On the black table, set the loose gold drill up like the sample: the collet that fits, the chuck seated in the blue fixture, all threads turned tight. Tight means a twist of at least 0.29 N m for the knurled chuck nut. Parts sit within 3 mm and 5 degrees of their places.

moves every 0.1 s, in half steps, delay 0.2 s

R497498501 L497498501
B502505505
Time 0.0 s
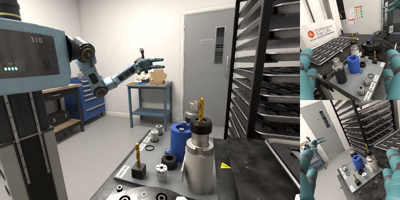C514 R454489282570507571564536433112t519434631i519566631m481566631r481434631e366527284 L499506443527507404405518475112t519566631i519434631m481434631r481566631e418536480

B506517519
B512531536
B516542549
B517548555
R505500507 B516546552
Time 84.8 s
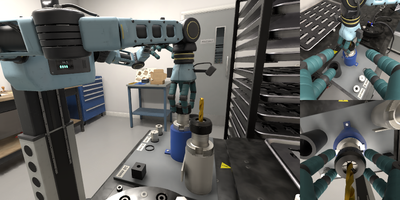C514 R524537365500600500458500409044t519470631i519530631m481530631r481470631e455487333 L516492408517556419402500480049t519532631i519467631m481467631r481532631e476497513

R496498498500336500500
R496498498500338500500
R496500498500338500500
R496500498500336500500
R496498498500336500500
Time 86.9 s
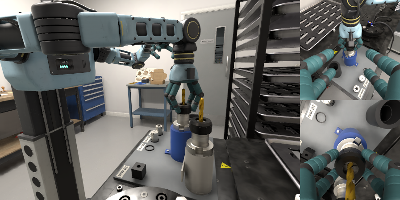C514 R524537365500600500598500520034t519475632i519526632m481527632r481475632e454485332 L516492408517556419402500480049t519532631i519467631m481467631r481532631e476497513

R496498498500660500500t500528487i500459476m500456475r500542476
R496498500498662499500i500460477
R496496500498664499500m500458476
R496496500500664500500t498526488
R496496500501664498500
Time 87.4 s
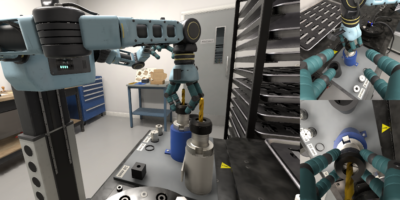C514 R524537365500600500571500429028t520479630i519523630m481523631r481477631e455486333 L516492408517556419402500480049t519532631i519467631m481467631r481532631e476497513

R496496500501664498500
R494496499501664498500
R494496499500664500500
R494496499500664500500e502508505
R494496499500664500500
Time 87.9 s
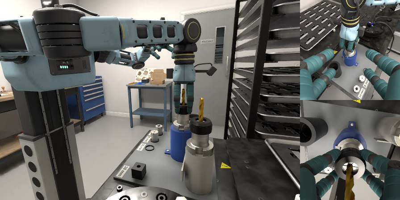C514 R525538365500600500468500405028t520479630i519523630m481524631r481477631e455487333 L516492408517556419402500480049t519532631i519467631m481467631r481532631e476497513

R494496499498664499500
R496496500498664499500
R496496500498664499500
R496496500500664500500
R496496500500664500500
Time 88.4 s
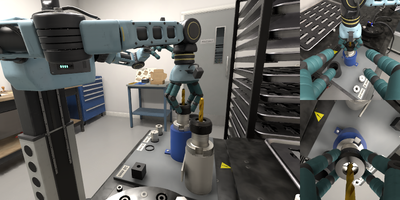C514 R525538365500600500401500486028t520479630i519523630m481524631r481477631e454488333 L516492408517556419402500480049t519532631i519467631m481467631r481532631e476497513

R496496500500664500500
R496496500500664500500
R496496500500664500500e502510508
R496496500500664500500
R496496500500664500500
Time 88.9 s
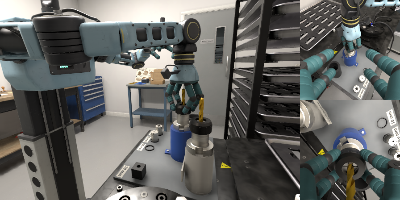C514 R524538365500600500444500583028t520479630i519523630m481524631r481477631e454489333 L516492408517556419402500480049t519532631i519467631m481467631r481532631e476497513

R496496500500664500500
R496496500500656500500
R496496500500614500500
R496496500502568501500
hold
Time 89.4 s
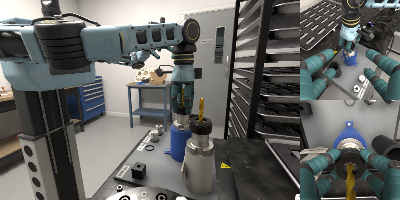C514 R524538365500600500548500587028t520479630i519523630m481524631r481477631e454491333 L516492408517556419402500480049t519532631i519467631m481467631r481532631e476497513

hold
hold
R496496500500500500500
Rt499519493i501468485m501467484r501533484
Rt500507498i500488496m500488496r500512496
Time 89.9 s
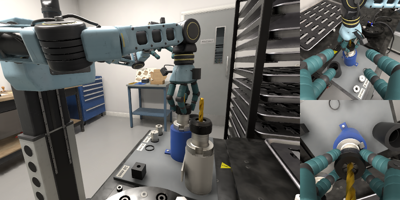C514 R524538365500600500572500570028t520479630i519523630m481524631r481477631e454492334 L516492408517556419402500480049t519532631i519467631m481467631r481532631e476497513

R496496500500498500500t500499500i500501500m500501500r500499500
Rt500497500i500503500m500503500r500497500
R496496500500490500500t500496500i500505500m500504500r500496500
R496498498500450500500t499494500i500506500m500505500r500495500
R496498498500402500500t499493501r500495500
R496500498500364500500t499496501m500502500
R496500498500346500500t499499501r500499500
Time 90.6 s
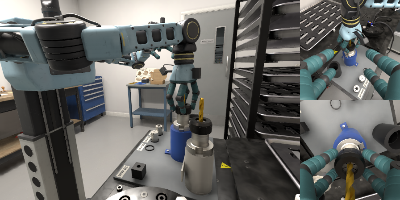C514 R524537365500600500566500575039t520473630i519528631m481529631r481472631e454491334 L516492408517556419402500480049t519532631i519467631m481467631r481532631e476497513

R496500498500340500500
R496498498500338500500
R496498498500336500500
R496498498500336500500
R496498500500336500500
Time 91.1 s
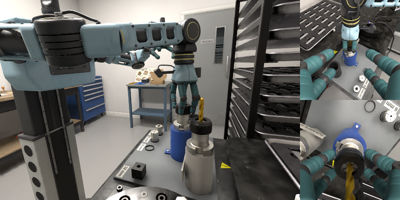C514 R524538365500600500474500597045t519470631i519531631m481530631r481469631e454490333 L516492408517556419402500480049t519532631i519467631m481467631r481532631e476497513

R496498500500336500500
R496498498500336500500
R496498498500336500500
R496498498500336500500
R496498498501336498500
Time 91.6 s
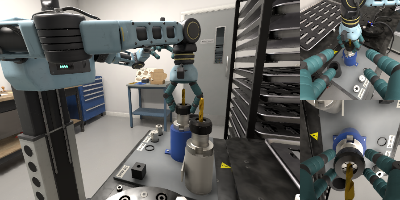C514 R524537365499600500402499520045t519470631i519531631m481530631r481469631e455488333 L516492408517556419402500480049t519532631i519467631m481467631r481532631e476497513

R496498500501336498500
R496500498500336500500
R496500498500336500500
R496500498500336500500
R496498500500336500500
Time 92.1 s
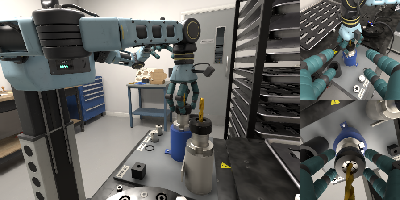C514 R524537365500600500439500421045t519470631i519531631m481530631r481469631e455487333 L516492408517556419402500480049t519532631i519467631m481467631r481532631e476497513

R496498498500336500500
R496498498500336500500
R496498498500336500500
R496498498502336501500
R496498498502336501500
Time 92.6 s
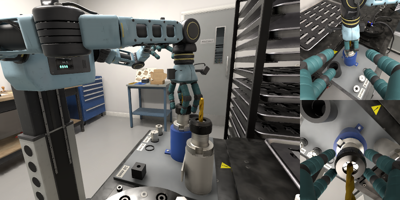C514 R524538365500600499544499410045t519470631i519531631m481530631r481469631e455486333 L516492408517556419402500480049t519532631i519467631m481467631r481532631e476497513

R496498498500336500500
R496500498500344500500
R496500498500384500500
hold
R496498500
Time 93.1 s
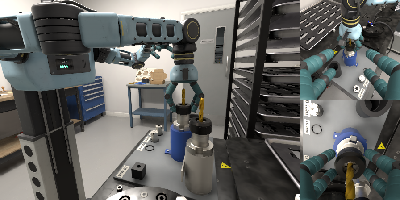C514 R524537365500600500600500499045t519470631i519531631m481530631r481469631e454485332 L516492408517556419402500480049t519532631i519467631m481467631r481532631e476497513

hold
hold
hold
Rt500505500i500496500m500495500r500505500
hold
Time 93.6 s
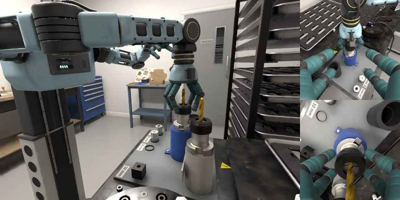C514 R524537365500600500596500528045t519470631i519531631m481530631r481469631e454485332 L516492408517556419402500480049t519532631i519467631m481467631r481532631e476497513

Rt500505500i500496500m500495500r500505500
R496500498500510500500t500505500i500496500m500501500r500505500
R496500498500552500500t500505500i500496500m500501500r500505500e502510508
R496500498500598500500t500501500i500500501m500498500r500501500
R496500498500636500500t500511496i500483495m500481495r500517495
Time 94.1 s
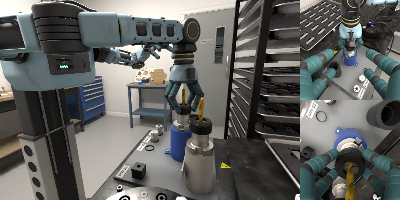C514 R524537365500600500597500525035t519476631i519527631m481528631r481474631e454485333 L516492408517556419402500480049t519532631i519467631m481467631r481532631e476497513

R496500498500654500500t500522491i500467486m500465486r500532486
R496500498501660498500t500529485i500458476m500458477r500541476
R496498498499664497500t500527487i500459477r500539477
R496498498498664499500m500460478
R496498498500664500500
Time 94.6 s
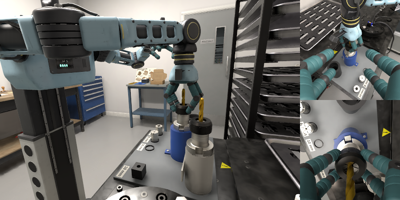C514 R524538365500600500579500439029t519479630i519524630m481524631r481478630e455487333 L516492408517556419402500480049t519532631i519467631m481467631r481532631e476496513

R496498498501664498500
R495498497501664498500
R495498497501664498500
R495498497500664500500
R495498497500664500500
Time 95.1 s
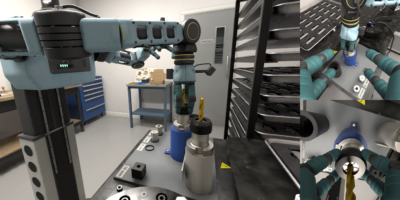C514 R525538365500600500480500402029t520479630i519524630m481524630r481478630e455487333 L516492408517556419402500480049t519532631i519467631m481467631r481532631e476496513

R495498497500664500500
R494498499500664500500
R494498499500664500500
R492498498500664500500
R492498498500664500500
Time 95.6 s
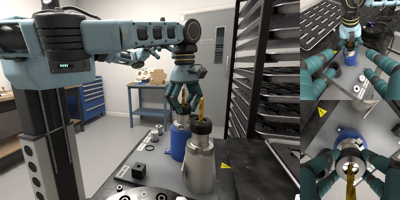C514 R525538365500600500407500464029t520479630i519524630m481524630r481478630e454488333 L516492408517556419402500480049t519532631i519467631m481467631r481532631e476496513

R494498499500666500500
R493498501500666500500
R493498501500664500500e504512509
R493498501500664500500
R493498501500664500500
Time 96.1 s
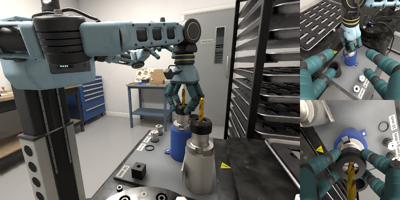C514 R525538365500600500435500576029t520479630i519524630m481524630r481478630e454489333 L516492408517556419402500480049t519532631i519467631m481467631r481532631e476496513

R493498501500664500500
R495498502502664501500
R495498502502656501500
R495498502500614500500
R495498502500566500500t498526488i501459476m501460478r501539477
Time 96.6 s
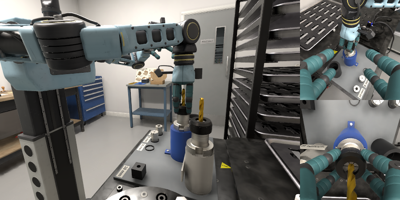C514 R524538365500600500539500592029t520479630i519524630m481524630r481478630e454491333 L516492408517556419402500480049t519532631i519467631m481467631r481532631e476497513

Ri501459476m501460478r501539477
Ri501459476m501460478r501539477
Rt499526488i501459477m501460478r501539478
hold
Rt499520492i501467485m501468486r501531485
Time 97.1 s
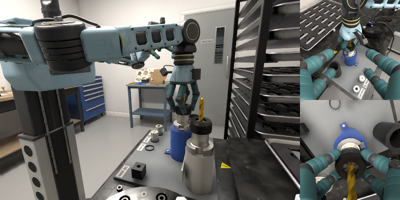C514 R524538365500600500572500570029t519479630i519524630m481524631r481478630e454492333 L516492408517556419402500480049t519532631i519467631m481467631r481532631e476497513

Rt500507498i500488497m500488497r500511497
Rt500499500i500501500m500501500r500499500
Rt500497500i500503500m500503500r500497500
R496498500500490500500t500496500i500505500m500505500r500496500
R496498500500450500500t500494500i500506500m500505500r500494500
R496498498500406500500i500504500m500505500r500494500
R496498498500370500500i500501500m500502500r500496500
R496498498500352500500r500499500
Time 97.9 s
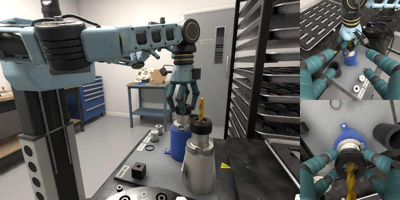C514 R524538365500600500570500572038t519474630i519528631m481528631r481473631e454492333 L516492408517556419402500480049t519532631i519467631m481467631r481532631e476497513

R498498499500346500500m500499500
R498498499500344500500t499499501
R496498500500344500500
R496500500500344500500
R496498498500344500500
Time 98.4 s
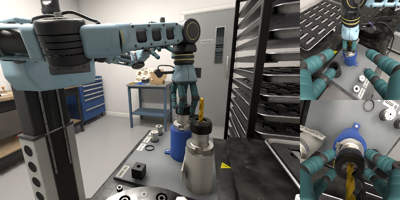C514 R524538365500600500479500598044t519470631i519530631m481531631r481469631e454490333 L516492408517556419402500480049t519532631i519467631m481467631r481532631e476497513

R496498498500344500500
R496498498500342500500
R496500500500342500500
R496500498500344500500
R496498498501344498500
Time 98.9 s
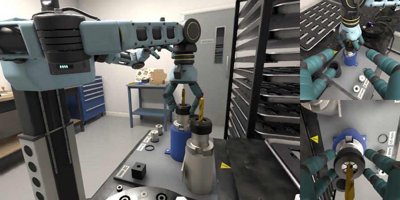C514 R524538365499600500404499529045t518469631i519530631m481531631r481470631e455488333 L516492408517556419402500480049t519532631i519467631m481467631r481532631e476497513

R496498498501344498500
R496498498501344498500
R496498498500344500500
R496498498500342500500
R496498500500342500500
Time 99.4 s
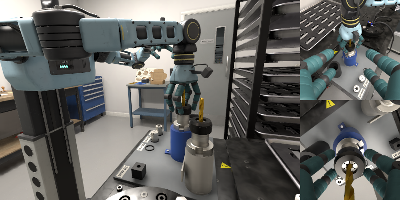C514 R524538365500600500428500430045t518469631i519530631m481531631r481470631e455487333 L516492408517556419402500480049t519532631i519467631m481467631r481532631e476497513

R496500500500342500500
R496500498501344498500
R496500498500352500500
R496498498500390500500
hold
